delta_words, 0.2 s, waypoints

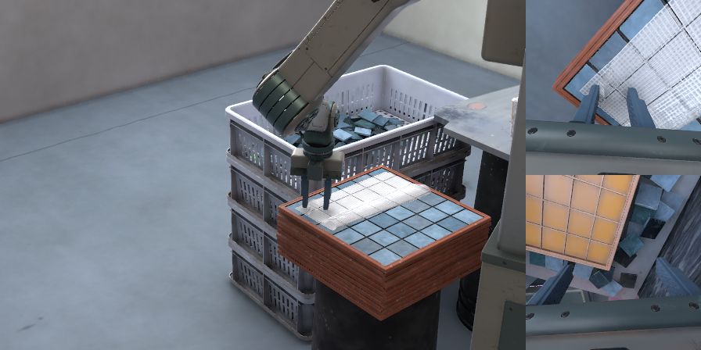R 1182 771 1524, 0 100 0, 88 0 -47, 110. L 118 946 1700, -1 100 0, 98 1 -19, 36. Camera 947, 0 46 89, 100 0 0

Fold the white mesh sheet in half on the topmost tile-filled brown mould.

R right 0 tipaway 0 L down 8 near 1 cw 1
